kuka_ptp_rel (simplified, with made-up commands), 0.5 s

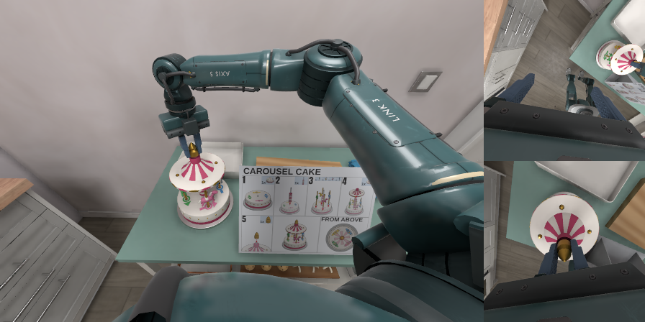R joints 108 14 -103 75 -71 87 -134, 513 -39 266, -1 0 -100, 22 -97 0, 26. L joints -30 147 49 61 132 -112 18, 458 316 538, 0 0 -100, 0 -100 0, 110. Torso joints 460. Base. Head -22 41. Camera 108 -31 556, 70 -28 -66, -37 -93 0

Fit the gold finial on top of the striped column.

R: PTP_REL {A1 3.24, A2 -0.92, A3 -5.29, A4 -0.02, A5 4.45, A6 -3.61, A7 58.26}
R: GRIP(19.6)
L: PTP_REL {A1 -0.09, A2 -0.04, A3 -0.03, A4 -0.03, A5 -0.03, A6 0.05, A7 -0.07}
